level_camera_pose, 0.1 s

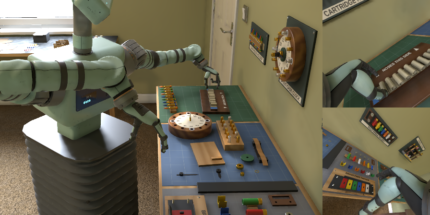R -37 477 805, 1 100 -1, 87 -1 -48, 81, tips 13 -10 103, 18 89 104, 3 90 105. L 267 699 1755, -1 95 -31, -100 0 3, 27, tips 13 -12 104, 13 -66 105, 5 -36 62. Base. Camera 753, 0 42 91, 100 1 0
R491619451501600499587499452081t500500500i500500500m500500500 L567675689499595469400500503027t500500500i500500500m500500500 B500500500

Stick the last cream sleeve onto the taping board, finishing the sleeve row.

L571674688499595469400500503027t501500500
